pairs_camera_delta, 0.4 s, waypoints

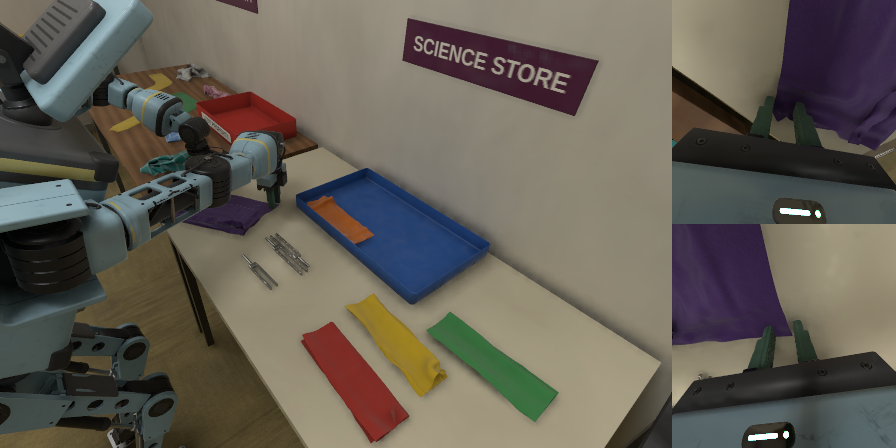R -200 -71 1221, -2 79 61, 34 -57 75, 26. L -437 -118 1273, -3 80 60, -35 56 -75, 27. Base. Camera 714, 2 -79 -62

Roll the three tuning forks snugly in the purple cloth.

R: position x=-1 y=+4 z=+1 rotation rx=+0.0 ry=+0.1 rz=+0.1 grip=-9 | L: position x=+0 y=+5 z=+1 rotation rx=-0.4 ry=-0.1 rz=+0.2 grip=-10 | base forward=+0 left=+0 turn_left=+0.0
